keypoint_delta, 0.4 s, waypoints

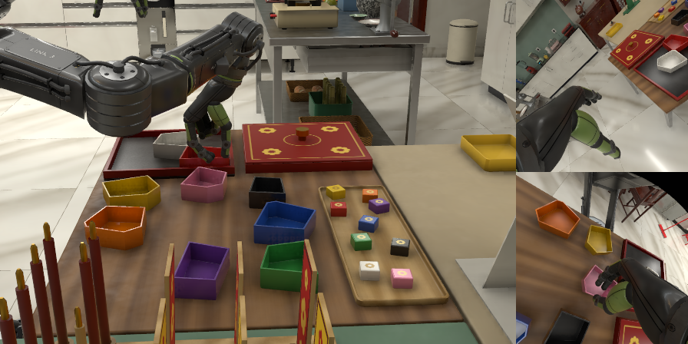R -81 404 1115, 27 96 -5, -94 27 20, 15, tips 15 32 124, 23 62 125, 6 62 125, -10 41 66, -22 39 60. L -357 220 1664, 0 100 0, -100 0 4, 96, tips 15 12 123, 21 -106 124, 4 -106 125, -13 -107 122, -28 -104 102. Base. Camera 495, 0 37 93, 100 1 0

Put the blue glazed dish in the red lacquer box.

R585523365502498494494500498t500500500i500500500m500500500r500500500l500500500 L500500500 B500500500
